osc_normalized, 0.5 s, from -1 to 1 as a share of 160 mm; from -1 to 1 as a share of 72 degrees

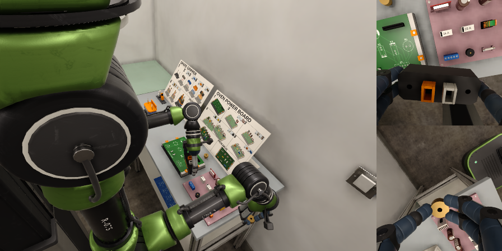R 472 -287 183, 0 1 -100, -89 46 0, 15, tips 0 -18 145, 12 15 146, -12 14 146. L 423 32 160, 0 1 -100, -31 -95 -1, 95, tips 0 56 146, 12 -56 147, -12 -56 147. Base. Camera 85 -430 847, 42 64 -64, 86 -50 7

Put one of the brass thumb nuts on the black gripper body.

[0.006, 0.007, 0.004, -0.005, -0.001, 0.000, 0.99, 0.000, 0.000, 0.000, 0.000, 0.000, 0.000, 0.000, 0.000, 0.000, 0.004, 0.010, -0.002, -0.002, 0.001, 0.000, -0.26, 0.000, -0.011, 0.001, 0.000, 0.007, 0.001, 0.000, 0.000, 0.000, 0.171, 0.605, 0.052]
